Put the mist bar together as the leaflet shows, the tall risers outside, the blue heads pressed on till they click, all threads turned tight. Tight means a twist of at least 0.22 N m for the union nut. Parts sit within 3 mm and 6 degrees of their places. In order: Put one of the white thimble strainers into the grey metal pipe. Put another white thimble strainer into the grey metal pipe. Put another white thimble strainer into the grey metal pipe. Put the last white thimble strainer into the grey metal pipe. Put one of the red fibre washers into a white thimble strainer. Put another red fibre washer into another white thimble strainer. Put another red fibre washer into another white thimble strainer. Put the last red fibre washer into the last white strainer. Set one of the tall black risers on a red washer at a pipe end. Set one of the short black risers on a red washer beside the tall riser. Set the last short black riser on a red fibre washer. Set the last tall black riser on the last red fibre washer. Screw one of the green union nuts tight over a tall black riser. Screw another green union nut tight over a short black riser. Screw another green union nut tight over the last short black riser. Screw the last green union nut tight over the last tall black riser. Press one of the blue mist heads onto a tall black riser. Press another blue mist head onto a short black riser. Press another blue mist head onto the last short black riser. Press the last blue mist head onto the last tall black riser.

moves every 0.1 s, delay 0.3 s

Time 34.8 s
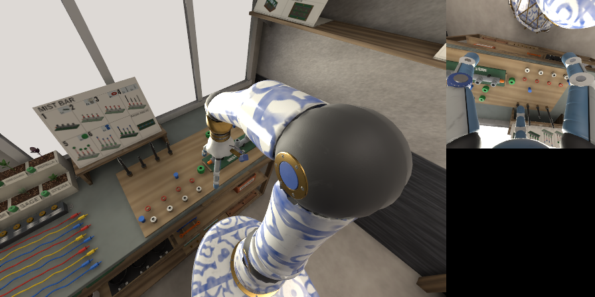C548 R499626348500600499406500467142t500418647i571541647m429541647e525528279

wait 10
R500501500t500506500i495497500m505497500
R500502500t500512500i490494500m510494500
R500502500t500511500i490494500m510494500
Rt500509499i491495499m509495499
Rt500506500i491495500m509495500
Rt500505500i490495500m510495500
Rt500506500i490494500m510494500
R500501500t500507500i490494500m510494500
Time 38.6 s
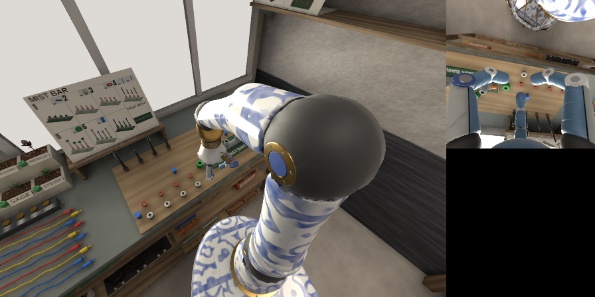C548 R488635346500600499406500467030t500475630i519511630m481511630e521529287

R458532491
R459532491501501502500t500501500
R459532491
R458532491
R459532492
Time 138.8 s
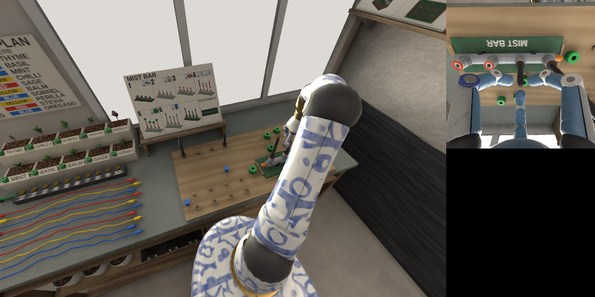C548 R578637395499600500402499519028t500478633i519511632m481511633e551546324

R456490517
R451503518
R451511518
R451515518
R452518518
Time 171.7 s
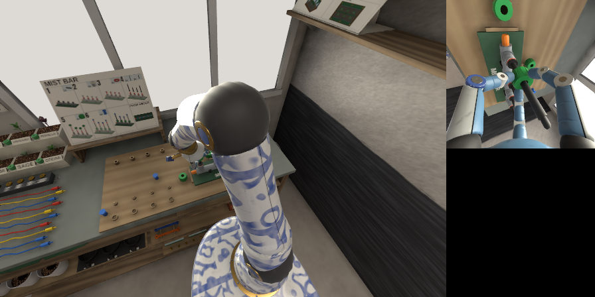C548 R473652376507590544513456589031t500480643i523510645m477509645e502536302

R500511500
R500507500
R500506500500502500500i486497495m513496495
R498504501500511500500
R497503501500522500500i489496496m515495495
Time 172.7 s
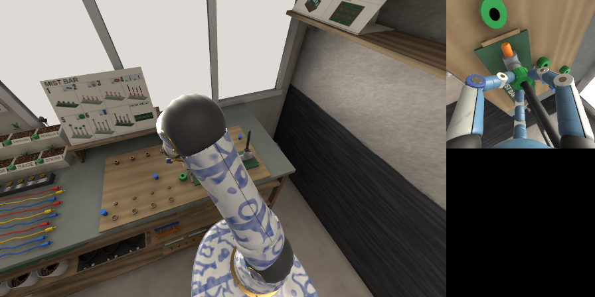C548 R473661376526590536553455572031t500480643i522509644m476511645e487544308

R497502506500554500500i490498497e485529528
R499502507500554501500e492529531
R500502507500553501500
R501502506500553501500m514493494
R502502506499553501500m515493494
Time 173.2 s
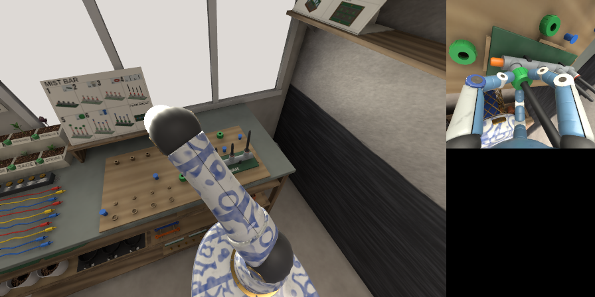C548 R472661378544590499590456498031t500480643i522510644m476511645e478558320

R503502505499553501500
R503502505499552500500t500501500i492497498m511494496
R503502503499543500500t500501500i497499499m504498499e508509514
R502502502500532501500t500499500i500501500m499500500e501505505
R501502501500518501500t500498500i500501500m499500500
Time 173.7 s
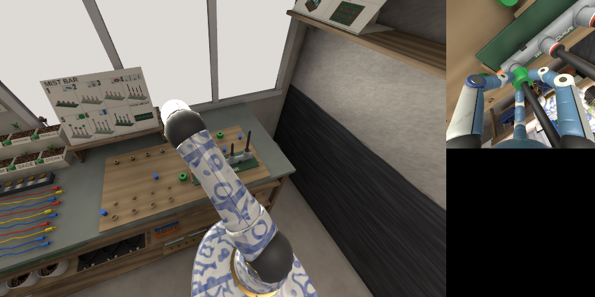C548 R473661379523589461545455423031t500480643i523510645m476512645e481568333

Rt500497500i501501500m498500500
Rt500497500i501501500m498501500
hold
R499500500500498500500
R499501499500489500500m500500499
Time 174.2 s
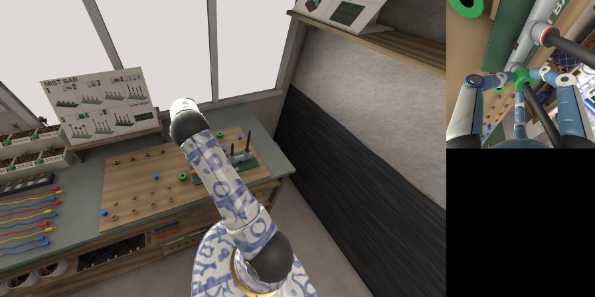C548 R473661380513589457527455415037t500478643i525512645m474513646e481570335

R498503498501478500500t500499500
R496502497501464500500m501500500
R495500496500453499500
R495500495500448499500
R496500494501447500500
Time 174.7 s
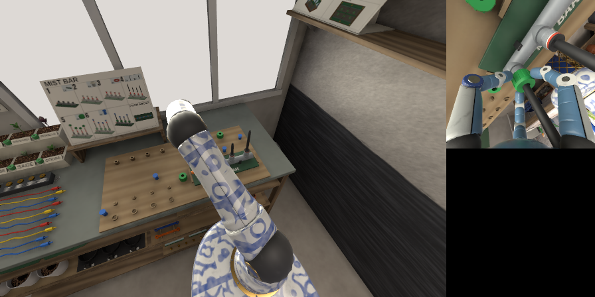C548 R473662379525590464552456427039t500476643i526512645m473513645e478570332

R498499494501448500500
R499499493501447500500
R500499493500447500500
R501499493500447499500
R502499494501448499500
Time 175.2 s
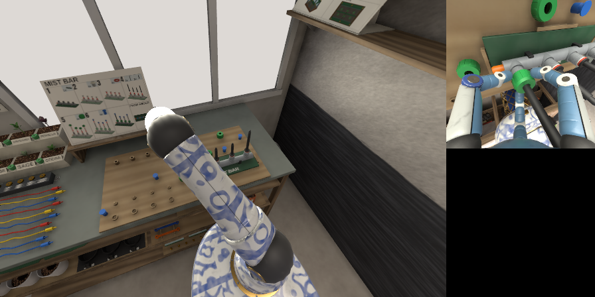C548 R472663377544590499590456498039t500476643i526512645m473513645e475559318

R503500494501448500500
R505500495500448501500
R505500496500450500500t500495504i500502502m499503501
R504499497500459500500t500501504i495500502
R503500498500470500500t500505503i491497501
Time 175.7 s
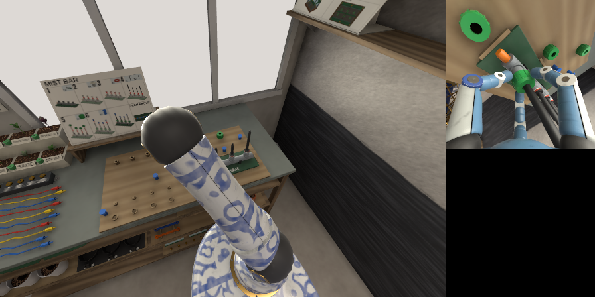C548 R473662376525590536553456573039t500476643i526512645m473513645e484545306

R502500499500484501500t500502501i497500500m501500500
Rt500499499i496498498m506497499
R501500500500499500500t500502497i491495495m512493496
Rt500508495i485491492m517490493
hold
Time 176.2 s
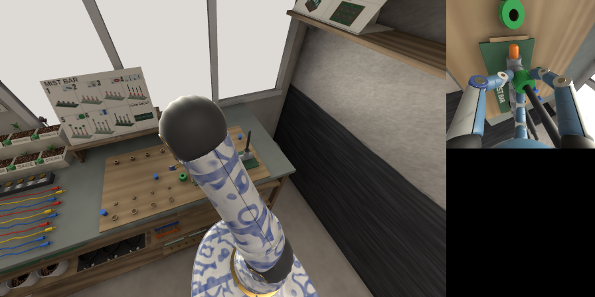C548 R473662375506590544515456589039t500476647i523513647m473515646e491540303

hold
R498499499500513500500t500503499
R497499500500528500500
R495499502500543500500i485495493m515493494
R494499504500555500500e474522514
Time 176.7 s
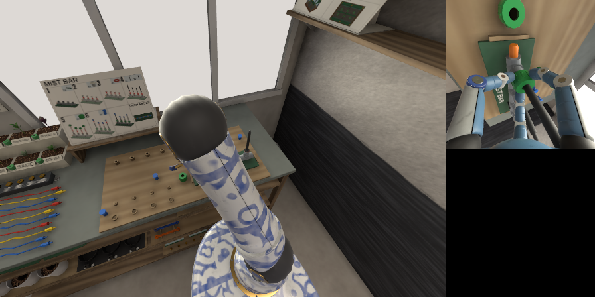C548 R473662375509590543520456588033t500480643i523510646m475513646e490541303

R494499505500561500500t500504498m514493494
R495499505500562500500i485497494
R496499506500561500500
R498500507500561500500
R500499507500561500500i484497494
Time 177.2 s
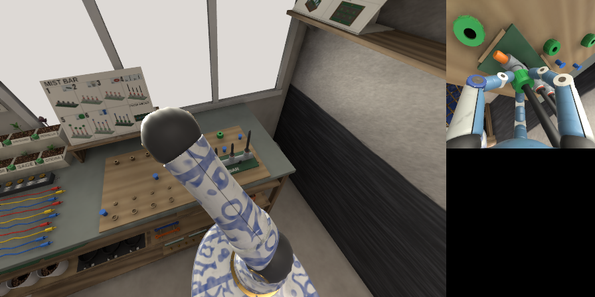C548 R472662377540590517583456535033t500479643i523510645m475513646e477553311

R501499507500561500500t500504499
R503500506500561500500
R504500505500559500500t500503499i488497495m511494496
R504499504500549500500t500501500i496499499m504498499
R503499502500534500500t500499500i500499500m499500500
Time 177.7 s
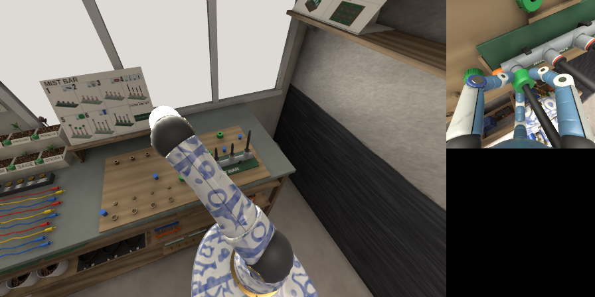C548 R473663379531589468562455435033t500480643i523511646m475513646e475569328

R500499501500507500500t500498500i501500500m499500500e498503500
R497500499500481500500t500497500i500501500m498500500
R495500497500459500500t500497500i501502500m498501500
R496499496500446500500t500497500i501501499
R496499494501439500500i501501499m500500499
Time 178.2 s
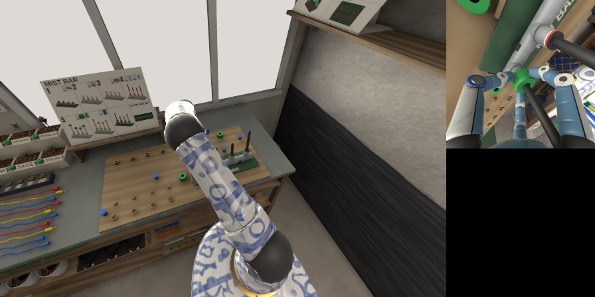C548 R473663379522589461543455421037t500478644i526511646m474514646e477572332

R497499493501438500500t500498500
R498499492500437500500t500495501i501502500m500501500
R500499492500438499500t500494502i501503501
R502499492501437499500t500495502
R503500493501437500500t500497502m499501501
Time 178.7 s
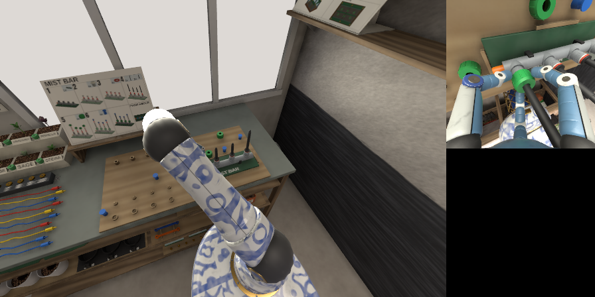C548 R472663378543590498590457497042t500474644i527513646m473514645e472561316

R504500494500438500500t500498501
R505500494500441500500t500501501i497499500m502500501
R505499495500451500500t500507500i493496500m507496500
R504499497500464500500t500512500i489494500m511494500
R502500499500481500500t500507500i495497500m506497500
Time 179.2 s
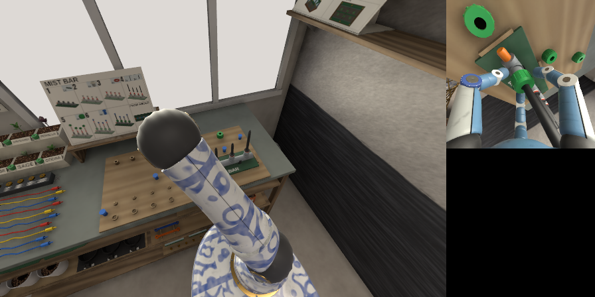C548 R473663376521590539543456579048t500469646i528516647m472516647e484544303

R500500499500493501500t500500499i496497498m505498498
R500501500t500501497i490494494m511495494
R500501500500501500500t500507495i484491491m518491491
hold
Rt500505498
